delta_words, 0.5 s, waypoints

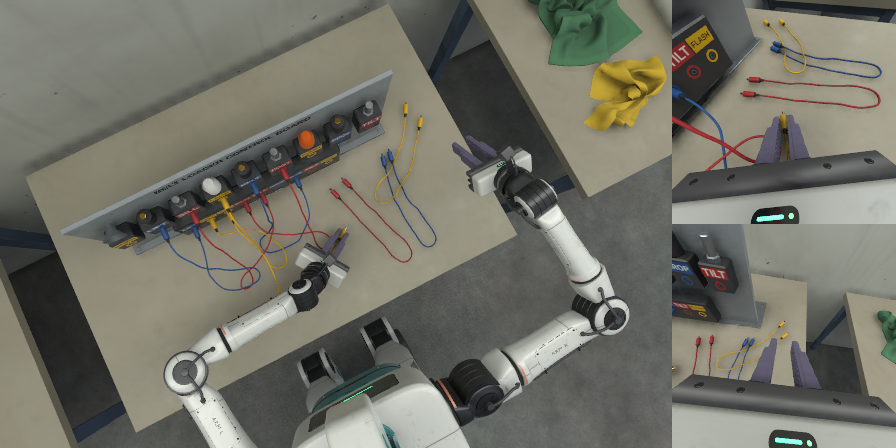R 308 1045 315, -32 71 63, 89 0 46, 26. L 16 1252 116, 36 71 61, 87 0 -50, 12. Base. Camera 1284, 0 99 12, 100 0 0

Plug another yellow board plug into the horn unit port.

R right 0 L left 17 up 101 near 10 ccw 8 close 12
